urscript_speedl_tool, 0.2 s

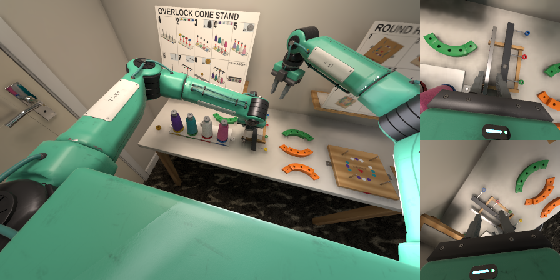R 309 397 548, -1 100 -1, 57 0 -82, 42. L 186 513 457, 13 88 46, 96 -1 -27, 29. Base. Camera 586, 0 81 58, 100 0 0

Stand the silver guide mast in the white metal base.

speedl(in_tool([0.000, 0.000, 0.000, 0.00, 0.00, 0.00]), a=5) # right
rq_move(158) # right
speedl(in_tool([-0.024, 0.003, 0.045, 0.00, 0.00, 0.00]), a=5) # left
rq_move(189) # left
set_base([0.000, 0.000, 0.00])
